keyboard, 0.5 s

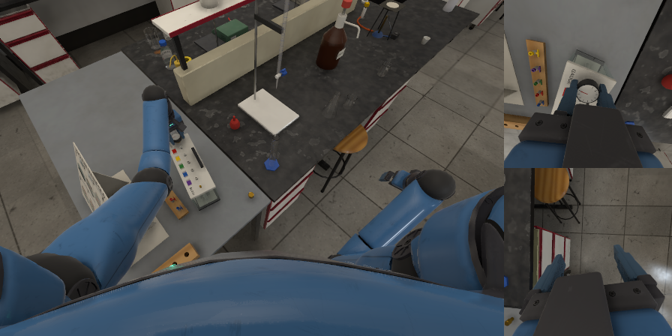R 507 660 295, 28 88 39, 82 0 -58, 94. L -320 712 537, 0 100 0, 74 0 68, 39. Base. Camera 885, 0 88 48, 100 0 0

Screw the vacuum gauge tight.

L> e35 x39
